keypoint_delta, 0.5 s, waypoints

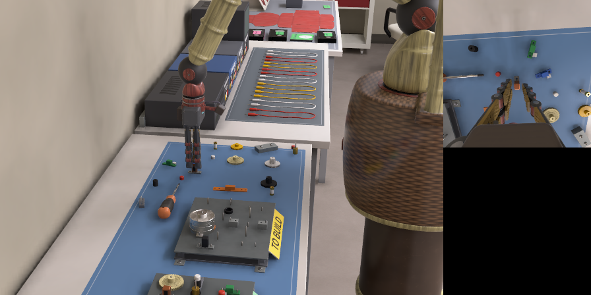R -80 802 1723, 1 100 1, 16 -1 99, 25. Base. Camera 847, 0 41 91, 100 0 0

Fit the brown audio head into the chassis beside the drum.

R500516501498500499498500499 B500500500
